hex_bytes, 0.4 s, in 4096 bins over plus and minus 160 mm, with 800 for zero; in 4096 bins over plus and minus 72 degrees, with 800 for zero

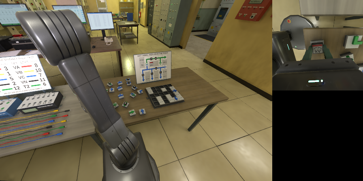R -210 631 359, 0 100 0, -34 0 94, 37. Base. Head -16 43. Camera 1469, 0 69 73, 100 0 0

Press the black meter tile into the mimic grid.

75F8305E57F47FA838FEB800800800800800
